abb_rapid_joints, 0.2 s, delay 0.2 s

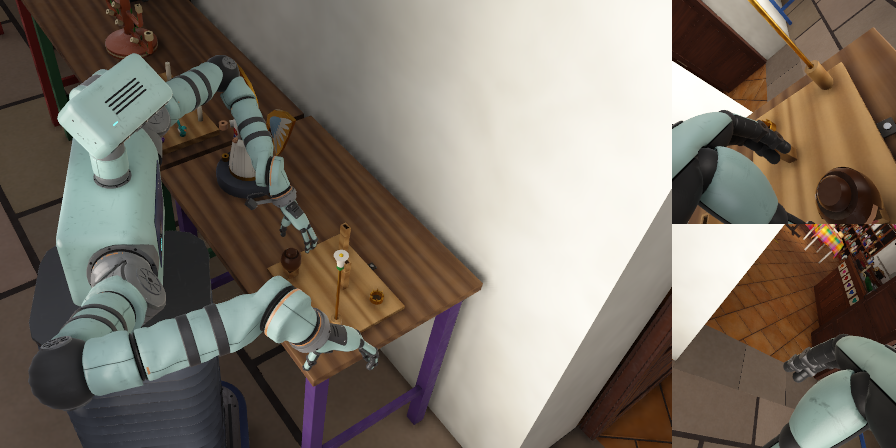R joints 42 128 -27 113 135 -67 36, 374 -424 490, 0 0 -100, 100 0 0, 81, tips 13 -10 103, 18 89 104, 3 90 105. L joints 59 69 -86 124 50 -45 60, 380 164 126, -2 1 -100, -74 67 2, 68, tips 13 1 105, 20 -79 106, 6 -80 105. Torso joints 352. Base. Camera 221 -992 1433, 15 67 -73, 99 -15 6
T_ROB_R: MoveAbsJ [42.0,128.3,-26.9,113.2,135.5,-67.0,35.8], vmax, fine, tool0;
T_ROB_R: g_MoveTo 80.6;
T_ROB_R: Set_thumb [12.6,-10.3,103.3];
T_ROB_R: Set_index [17.8,89.0,104.3];
T_ROB_R: Set_middle [3.4,89.6,105.3];
T_ROB_L: MoveAbsJ [59.3,68.9,-86.0,124.4,49.6,-44.8,60.1], vmax, fine, tool0;
T_ROB_L: g_MoveTo 68.1;
T_ROB_L: Set_thumb [12.7,1.3,104.6];
T_ROB_L: Set_index [20.1,-79.3,105.6];
T_ROB_L: Set_middle [5.7,-79.6,105.3];
Set_torso [351.6];
Set_base [0.0,0.0,0.0];

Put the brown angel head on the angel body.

T_ROB_R: MoveAbsJ [41.8,128.1,-26.7,113.0,135.3,-67.1,35.9], vmax, fine, tool0;
T_ROB_L: MoveAbsJ [55.9,67.2,-85.3,124.5,44.5,-44.7,61.2], vmax, fine, tool0;
T_ROB_L: g_MoveTo 68.6;
T_ROB_L: Set_thumb [13.1,1.2,104.2];
T_ROB_L: Set_index [20.1,-79.3,105.7];
T_ROB_L: Set_middle [5.6,-80.3,104.9];
Set_base [-0.1,0.1,0.0];
